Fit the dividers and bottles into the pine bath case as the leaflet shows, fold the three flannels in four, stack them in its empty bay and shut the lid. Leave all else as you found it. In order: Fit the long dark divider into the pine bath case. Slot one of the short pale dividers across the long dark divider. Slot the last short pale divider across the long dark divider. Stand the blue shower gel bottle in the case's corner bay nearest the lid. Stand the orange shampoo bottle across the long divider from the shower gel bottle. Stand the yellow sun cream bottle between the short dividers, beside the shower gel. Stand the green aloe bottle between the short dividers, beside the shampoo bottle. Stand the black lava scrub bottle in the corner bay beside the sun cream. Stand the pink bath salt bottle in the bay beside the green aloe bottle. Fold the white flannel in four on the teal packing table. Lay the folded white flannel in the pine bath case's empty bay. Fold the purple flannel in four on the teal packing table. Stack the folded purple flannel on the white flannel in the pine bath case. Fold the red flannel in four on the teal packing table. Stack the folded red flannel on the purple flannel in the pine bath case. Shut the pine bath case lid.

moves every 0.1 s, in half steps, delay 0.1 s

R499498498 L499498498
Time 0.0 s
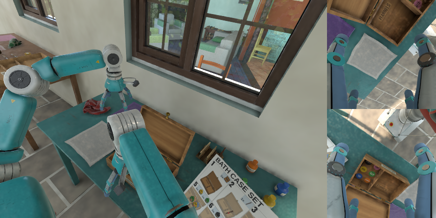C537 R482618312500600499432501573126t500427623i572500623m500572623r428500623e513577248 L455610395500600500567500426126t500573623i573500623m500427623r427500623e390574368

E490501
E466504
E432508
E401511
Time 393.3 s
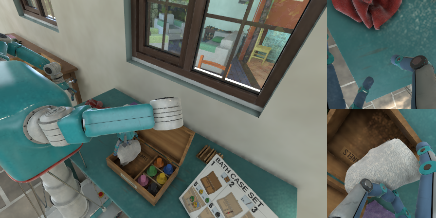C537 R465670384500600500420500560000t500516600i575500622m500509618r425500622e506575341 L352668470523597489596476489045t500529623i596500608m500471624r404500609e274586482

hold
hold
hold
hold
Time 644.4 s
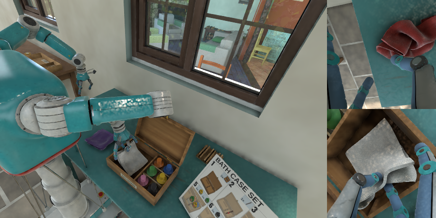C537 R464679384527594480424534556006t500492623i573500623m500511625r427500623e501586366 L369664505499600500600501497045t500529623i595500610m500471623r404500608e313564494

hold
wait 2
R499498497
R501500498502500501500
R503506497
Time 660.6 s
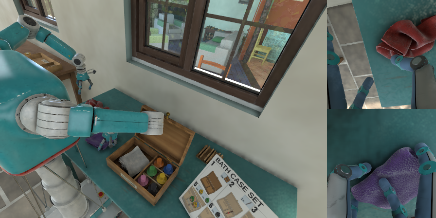C537 R431697411475596515417471547021t500469623i573500623m500503621r427500623e495610365 L369664505499600500600501497045t500529623i595500610m500471623r404500608e313564494

Rt500508502
Rt500510500
Rt500513498
Rt500514497
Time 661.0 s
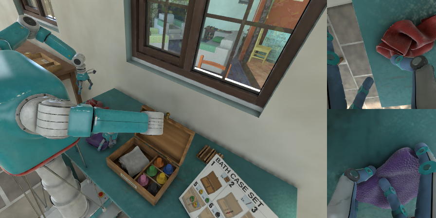C537 R431697411475596515417471547010t500480626i573500623m500503621r427500623e495610365 L369664505499600500600501497045t500529623i595500610m500471623r404500608e313564494

Rt500514496
hold
hold
Rt500507497
hold
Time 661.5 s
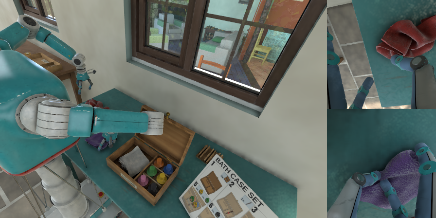C537 R431697411475596515417471547002t500490624i573500623m500506622r427500623e495610365 L369664505499600500600501497045t500529623i595500610m500471623r404500608e313564494

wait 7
Rt500493499m500501501
hold
Rt500493499
Rt500492499
Rt500490500
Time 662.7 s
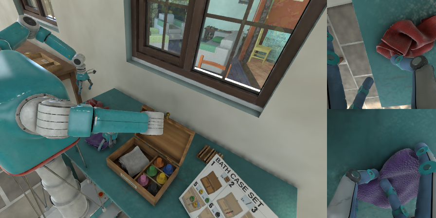C537 R431697411475596515417471547009t500483623i573500623m500506622r427500623e496610365 L369664505499600500600501497045t500529623i595500610m500471623r404500608e313564494

Rt500489500
Rt500487500
Rt500488500
hold
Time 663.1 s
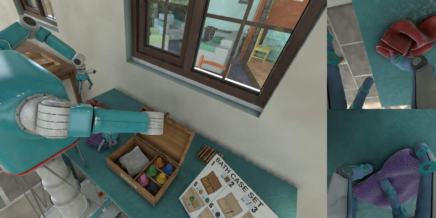C537 R431697411475596515417471547023t500470623i573500623m500506622r427500623e495610365 L369664505499600500600501497045t500529623i595500610m500471623r404500608e313564494

Rt500496500
Rt500498500
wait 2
R498496499
R498494499498500499500
R498490499497500497500
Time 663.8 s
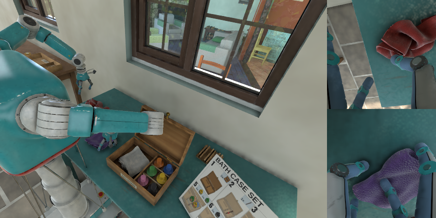C537 R431697411475596515417471547029t500464623i573500623m500506622r427500623e496609365 L369664505499600500600501497045t500529623i595500610m500471623r404500608e313564494

R496488501497498495500
R493486502497498495500
R491486503497500495500
R489494503
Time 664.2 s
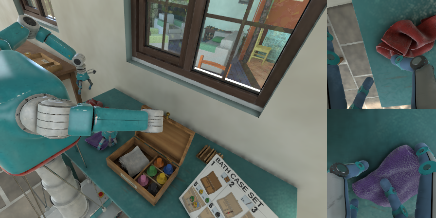C537 R431695411477597513416474547030t500463623i573500623m500506623r427500623e495608368 L369664505499600500600501497045t500529623i595500610m500471623r404500608e313564494

R491504503
R496510501
R498510499
R498508499
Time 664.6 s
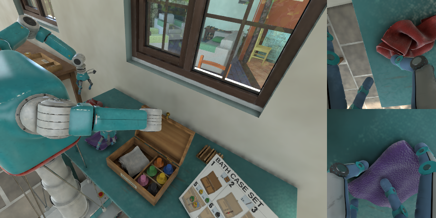C537 R429696412479597512416475548030t500463623i573500623m500506623r427500623e494609370 L369664505499600500600501497045t500529623i595500610m500471623r404500608e313564494

hold
hold
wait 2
Rt500510502m500499500
Rt500507503m500499499
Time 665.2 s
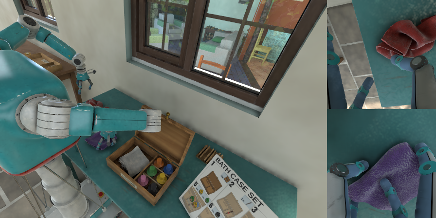C537 R429697412478597512416475548029t500463623i573500623m500506623r427500623e493610370 L369664505499600500600501497045t500529623i595500610m500471623r404500608e313564494

Rt500508503
Rt500509502
R501500498t500511500
Rt500514498
